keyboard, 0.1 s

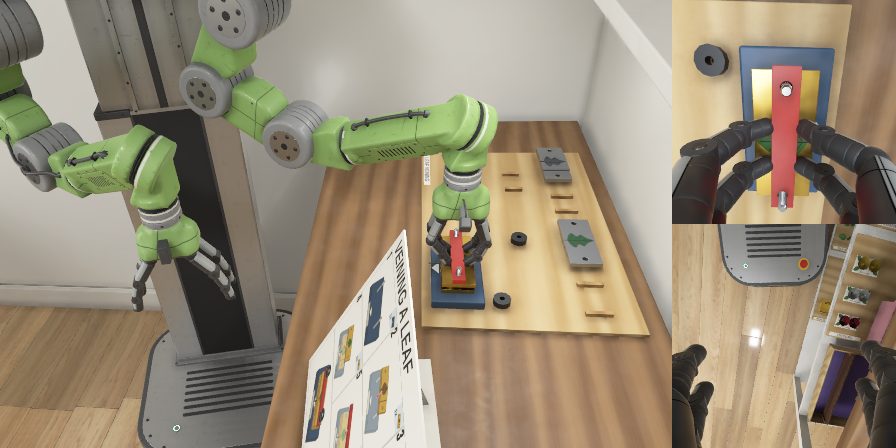R -293 664 710, 0 100 0, 99 0 12, 126, tips 18 -74 147, 18 74 147, -18 74 147, -18 -74 147. L 167 691 803, 1 100 0, -99 1 11, 17, tips 18 17 146, 18 -16 146, -18 -16 146, -18 17 146. Base. Camera 755, -4 61 79, 100 7 0

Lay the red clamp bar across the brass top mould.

-
